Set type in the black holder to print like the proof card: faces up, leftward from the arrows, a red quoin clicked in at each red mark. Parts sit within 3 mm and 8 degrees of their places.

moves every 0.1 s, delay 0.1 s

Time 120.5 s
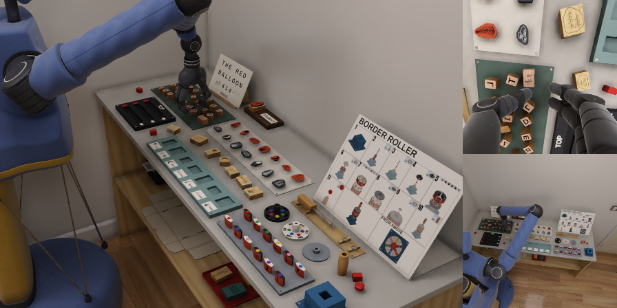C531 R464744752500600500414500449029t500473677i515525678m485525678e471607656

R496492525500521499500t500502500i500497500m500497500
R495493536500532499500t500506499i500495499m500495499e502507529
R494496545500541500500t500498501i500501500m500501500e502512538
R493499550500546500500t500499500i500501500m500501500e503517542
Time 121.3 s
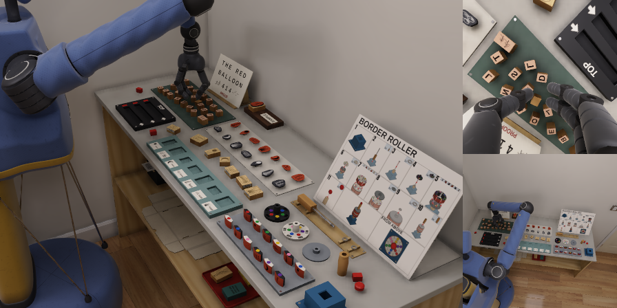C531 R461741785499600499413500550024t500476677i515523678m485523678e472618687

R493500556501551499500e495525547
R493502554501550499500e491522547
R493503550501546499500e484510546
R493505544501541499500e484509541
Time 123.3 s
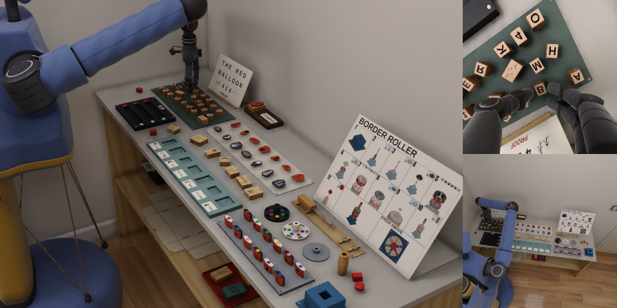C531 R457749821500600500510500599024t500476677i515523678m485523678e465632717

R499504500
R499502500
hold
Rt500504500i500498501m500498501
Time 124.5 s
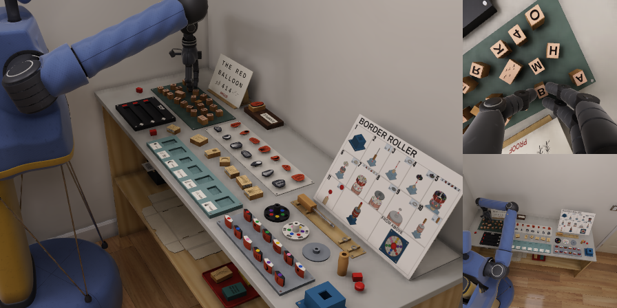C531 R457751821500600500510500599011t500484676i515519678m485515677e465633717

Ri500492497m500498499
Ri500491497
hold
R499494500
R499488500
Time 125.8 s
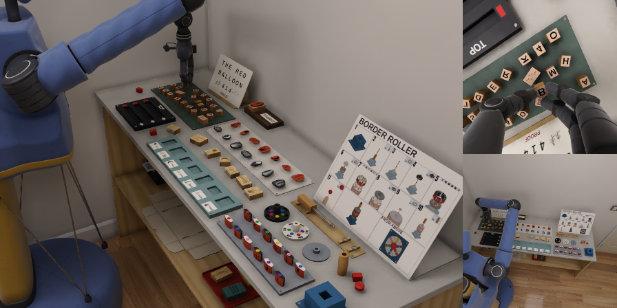C531 R450740808500600501507499600009t500484676i515519678m485512676e466619705

R472498447500497501500e515496459
R471499447500497501500e514497459
R470499447500497501500e512498461
R471500447499497501500e511499462
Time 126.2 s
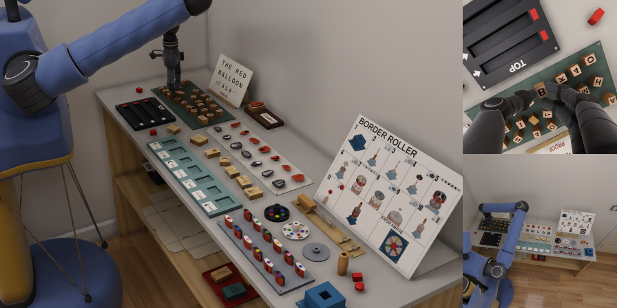C531 R438740786500600503503497600009t500484676i515519678m485512676e471617687

R471499447499497501500e509499463
R471499448499497501500e508499464
R473501452500497501500e507500467
R476504457e506502472
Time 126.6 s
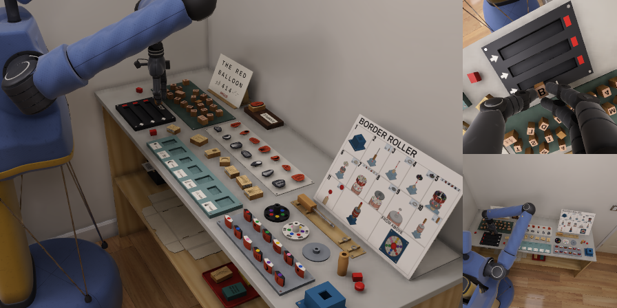C531 R428740766499600503499497600009t500484676i515519678m485512676e474616676

R482505469499498501500e505504481
R488506480e505506488
R494509491e505508495
R497513497e506511500
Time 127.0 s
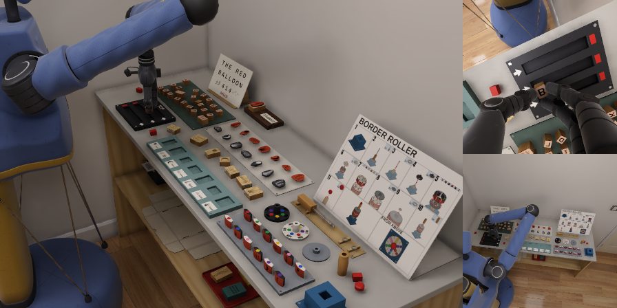C531 R422743754499600503497497600009t500484676i515519678m485512676e476617667

R498510501e505509501
Re502503500
hold
R499498500500500500500
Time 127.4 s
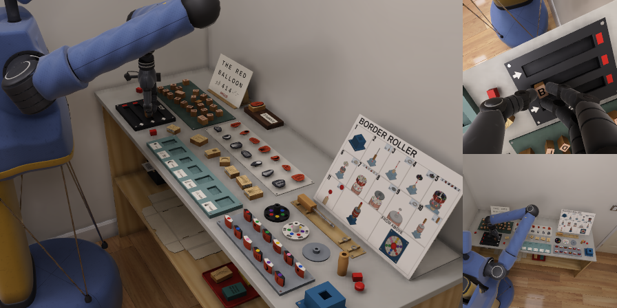C531 R421746754498600503497497600009t500484676i515519678m485512676e476619668

hold
R501499499500501501500
R502500497501502502500
R502501496501502502500i500490496
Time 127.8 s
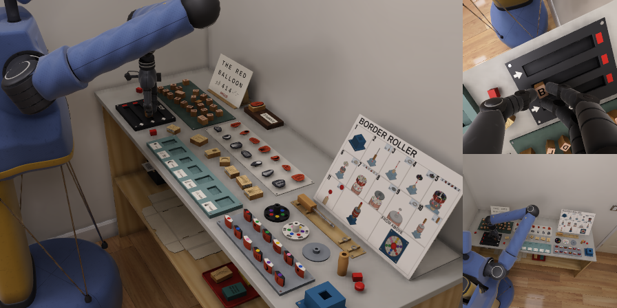C531 R422746754497600503498497600009t500484676i515519678m485512676e477619667

R500503497
R500503500
R499504501
R499503500
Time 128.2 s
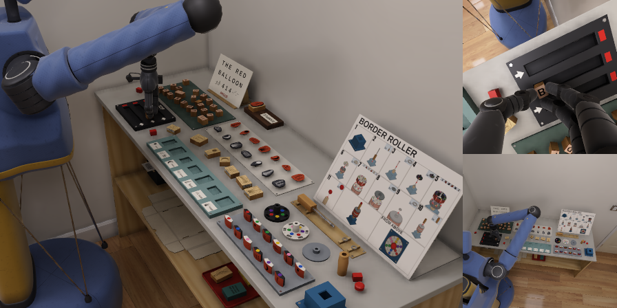C531 R423748753496600504499496600009t500484676i515519678m485512676e478621664

R500503498
Rt500502499i500495498
R499500499t500501500i500499500
Rt500498500i500501500m500502500
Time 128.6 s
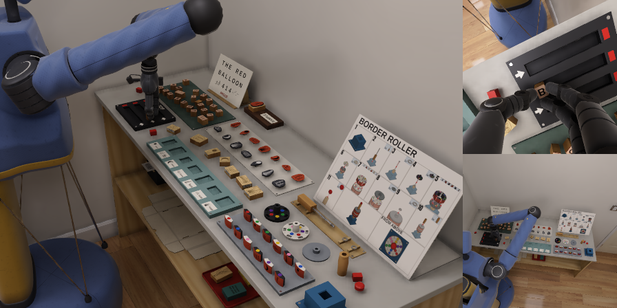C531 R423749752496600504499496600010t500483676i515519678m485512676e478623664

Rt500497500i500503500m500503500
Rt500497500i500503500m500504500
hold
Rt500497500i500500499m500504501
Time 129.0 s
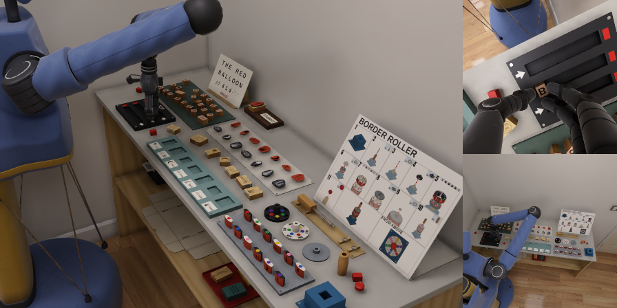C531 R423749752496600504499496600015t500481676i515522678m485515676e478623664

Ri500499500m500504502
Rm500504502
Rt500499500m500503501
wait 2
R499495501
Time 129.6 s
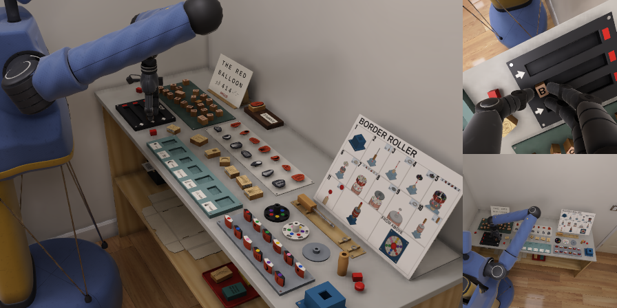C531 R423749752496600504499496600020t500478676i515521678m485520678e478623664

R499491501
R499486501
R499485501t500496501i500503500m500504501
R501487506500497499500
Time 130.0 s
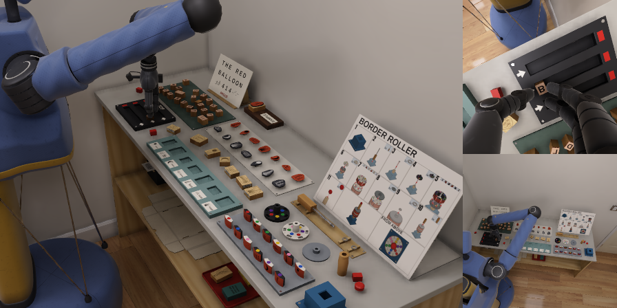C531 R423744752496600504499496600021t500477676i515522678m485521678e477620662

R503490513500493499500t500497500m500504500
R507492527500486499500m500502500e495493518
R511494539500480499500e493493528
R514497550500474499500e491495538
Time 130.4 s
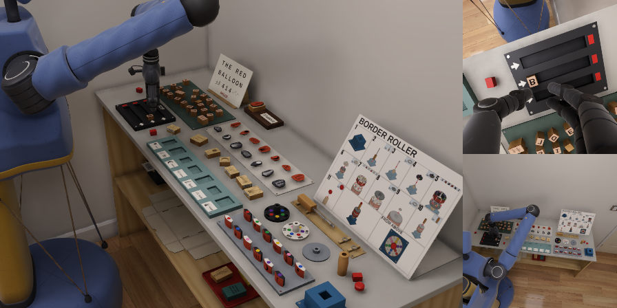C531 R426741762496600503480496598027t500474676i515524678m485524678e475616670

R516499557500470498500
R517500560501468498500
R517500562501468498500e485497548
R518500561501468498500e481496549
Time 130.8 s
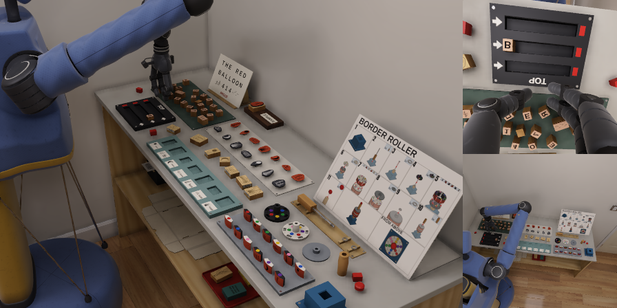C531 R434741786497600501440497580027t500474676i515524678m485525678e470615690

R518500561501468497500e478496550
R517501561501468497500e477498549
R517501561501468498500e474498550
R518501561501468498500e471500551
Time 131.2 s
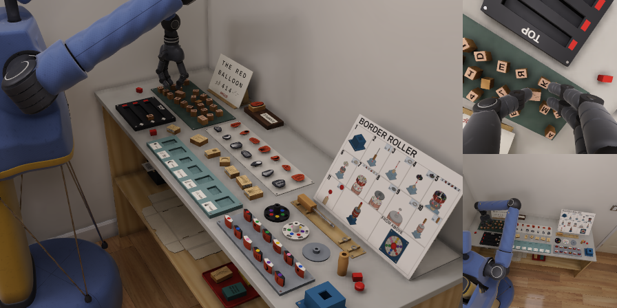C531 R440742809498600501413498549027t500474676i515524678m485525678e462614706

R517501559501469498500e468501551
R515502555500471498500
R513504547500475498500
R510507535501481499500
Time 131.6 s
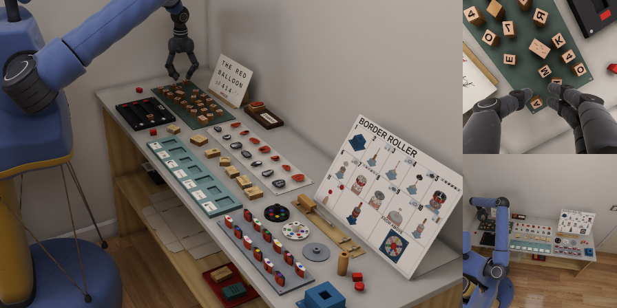C531 R448743835499600499400499504027t500474676i515524678m485525678e446614732

R507508522501488499500
R504505510501494499500
R501502502
hold
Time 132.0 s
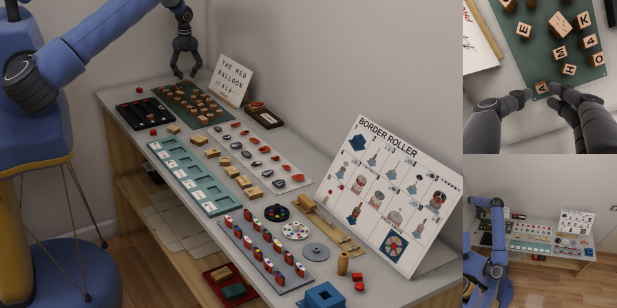C531 R451746841500600499400500492027t500474676i515524678m485525678e442617738

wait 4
R499499499
hold
R499499499
hold
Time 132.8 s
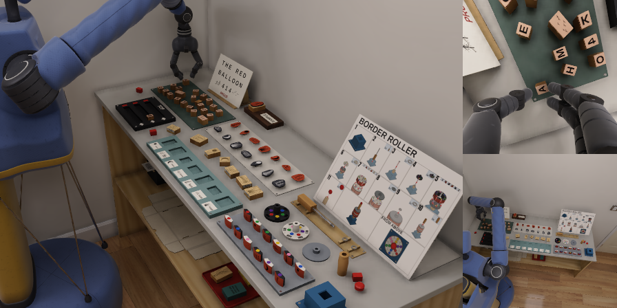C531 R451746840500600500400500492027t500474676i515524678m485525678e443617737

hold
R499500499
R498501499
R497503500
R498504500
R499505500
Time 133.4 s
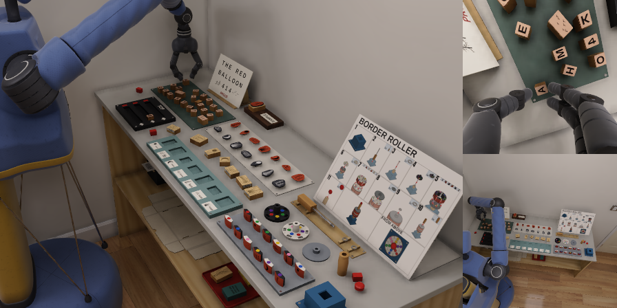C531 R450747840500600500400500492027t500474676i515524678m485525678e443617737

R500504499
R499504500
R499504500
R499504500e506510499
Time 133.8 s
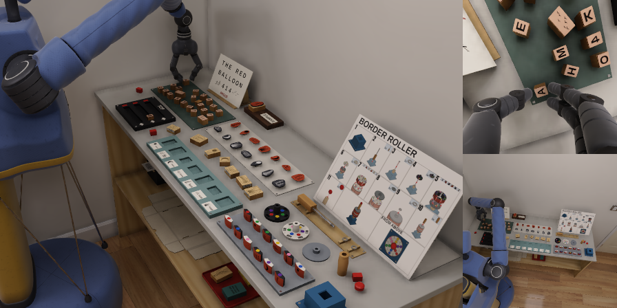C531 R450750841500600500400500492027t500474676i515524678m485525678e443619738

hold
hold
R499498499
Rt500504500i500494500m500495500
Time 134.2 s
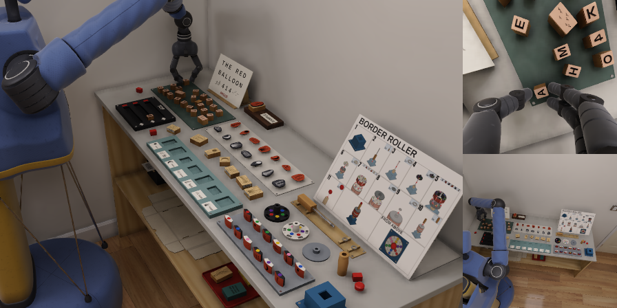C531 R450751841500600500400500492027t500474676i515524678m485525678e445621738

hold
Rt500504500m500495500
Rt500501500i500499500m500499500
Rt500503499i500497499m500498499
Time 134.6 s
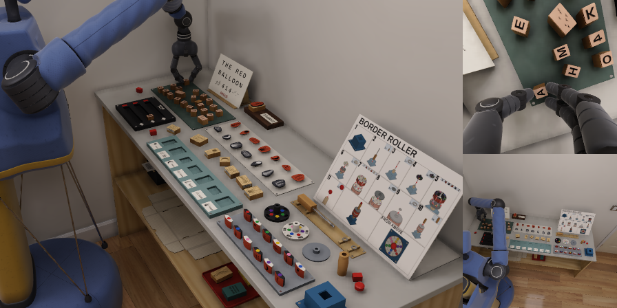C531 R450751840500600500400500492020t500478676i515520679m485520678e444621738

Rt500505498i500495498m500496498
Rt500507497i500493497m500495498
Rt500506498
Ri500493498
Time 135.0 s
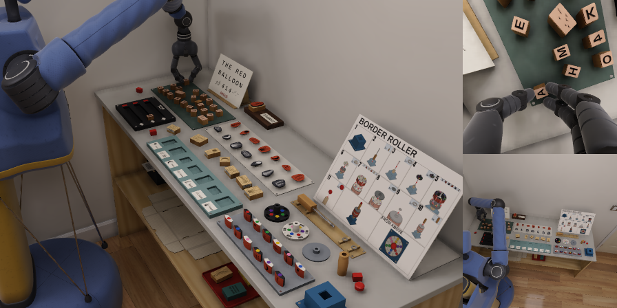C531 R450751840500600500400500492016t500479676i515519678m485517677e444621738

hold
Rm500499500
hold
Rt500505499
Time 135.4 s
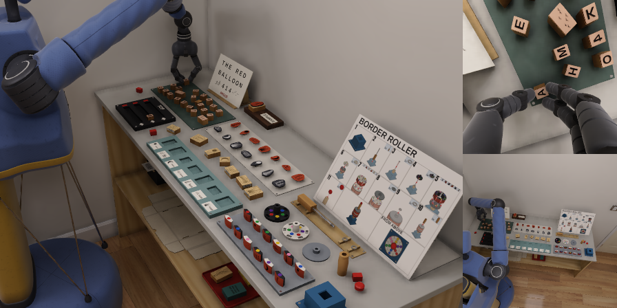C531 R450751840500600500400500492014t500480676i515520678m485515676e444621738

R499496499
R499490499
R499483500t500506498i500491497m500499500
R499479500
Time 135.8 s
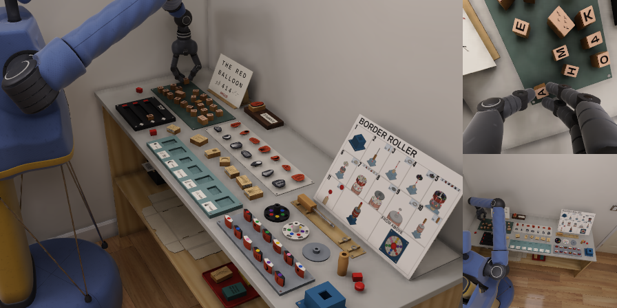C531 R450747840500600500400500492014t500480676i515520678m485514676e444619737

R498481496
R496486491
R492490479
R487492465
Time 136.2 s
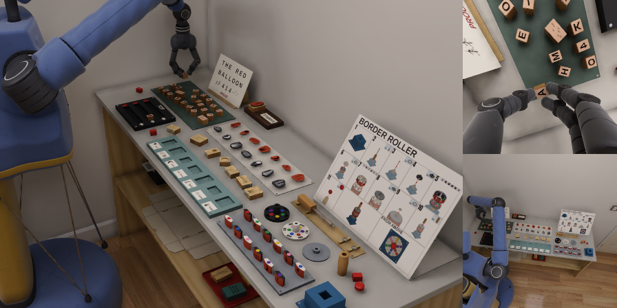C531 R449742838500600500400500492014t500480676i515520678m485514676e444615735

R482494451500500501500e520485463
R477496442
R475497436499501501500
R474499435
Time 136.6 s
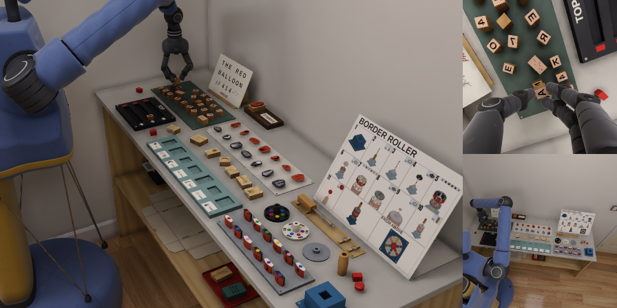C531 R440740814500600500400500493014t500480676i515520678m485514676e454607715

R474499435498500502500e518490456
R474499435e515490457
R474499436e513492458
R473499435498500502500e513494458
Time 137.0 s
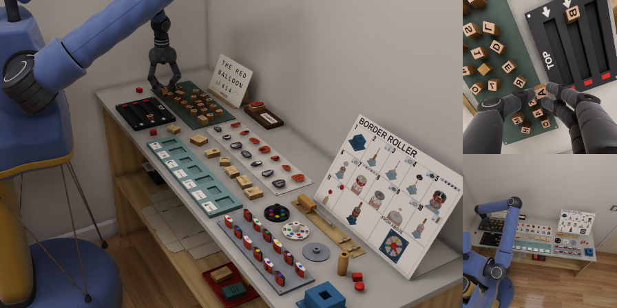C531 R431740790499600500400499493013t500480676i515520678m485514676e459603700

R475500439e511496461
R478502446e510498466
R481505457e508502475
R487506471e506503485
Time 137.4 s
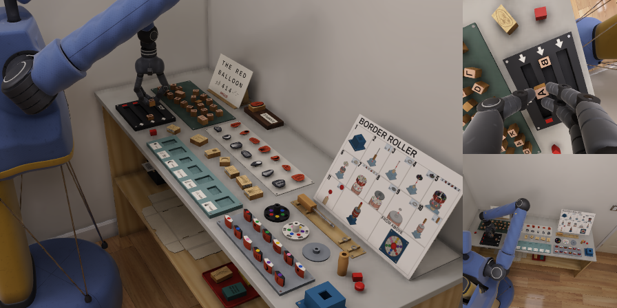C531 R420741764498600499400498493013t500480676i515520678m485514676e464601681

R492509484498500501500
R496512494
R498512499
hold
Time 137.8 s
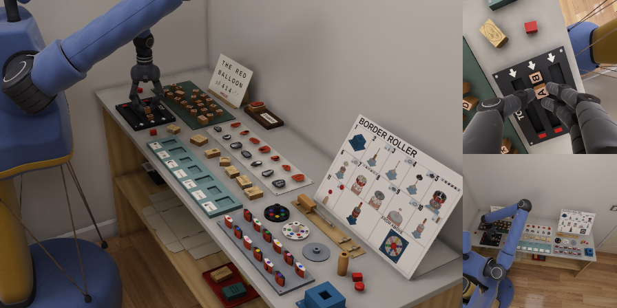C531 R418746760497600498400497493013t500480676i515520678m485514676e466604681

hold
hold
hold
hold
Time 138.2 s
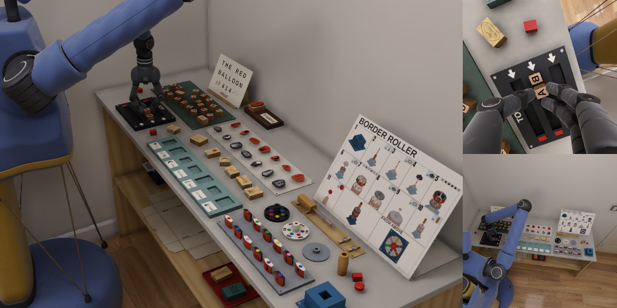C531 R418746760497600497400497493013t500480676i515520678m485514676e466604681

R499500502
hold
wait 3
R500500500498501499500
R501501499
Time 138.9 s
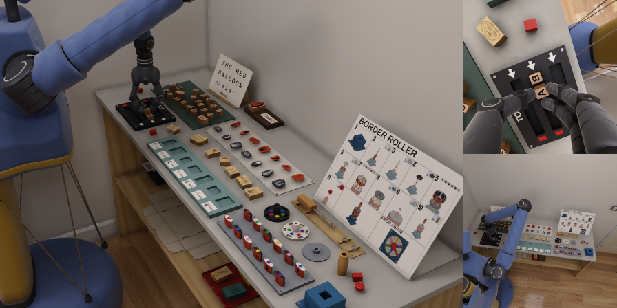C531 R418746760497600497400497493013t500480676i515520678m485514676e466604681

R500503500498501500500
R500504499
R500504499
R499504499
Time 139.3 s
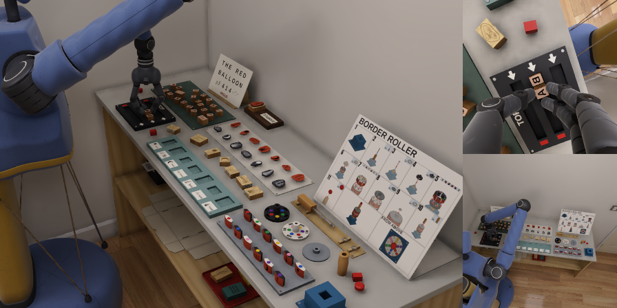C531 R419748759498600495400497494013t500480676i515520678m485514676e466605683

R499504499
R499504499t500503499i500493498
Rt500501500i500498500
Rt500499500i500501500m500501500
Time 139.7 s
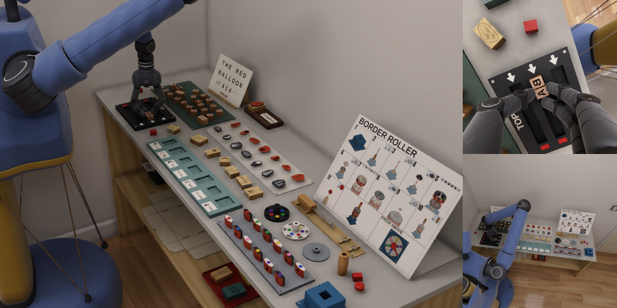C531 R419750759498600495400497494014t500480676i515520678m485514676e467606683

R499499501t500497500i500502500m500503500
Rt500497500i500503499m500504500
hold
Rt500498500i500502500
